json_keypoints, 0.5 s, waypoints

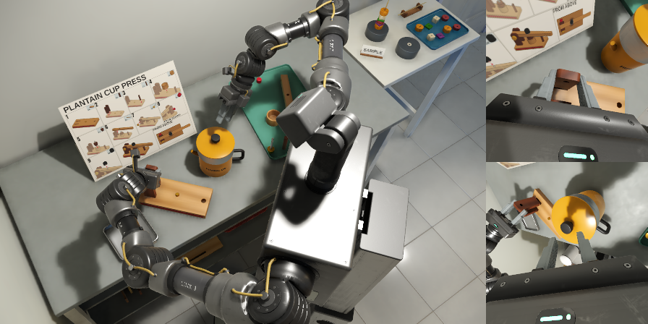R 374 -376 236, 25 45 -85, -45 -73 -52, 36. L 565 -170 127, 4 -71 -71, -100 -6 0, 39. Base. Camera 119 506 1435, 10 -52 -85, -96 -27 5
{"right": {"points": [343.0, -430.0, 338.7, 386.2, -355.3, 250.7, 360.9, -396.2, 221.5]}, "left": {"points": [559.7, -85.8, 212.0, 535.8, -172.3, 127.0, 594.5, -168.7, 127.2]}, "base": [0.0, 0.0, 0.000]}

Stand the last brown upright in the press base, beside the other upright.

{"right": {"points": [216.9, -526.2, 313.3, 261.8, -463.8, 217.0, 257.6, -516.4, 197.4]}, "left": {"points": [559.8, -85.4, 212.2, 555.0, -170.7, 127.2, 575.4, -169.4, 127.3]}}
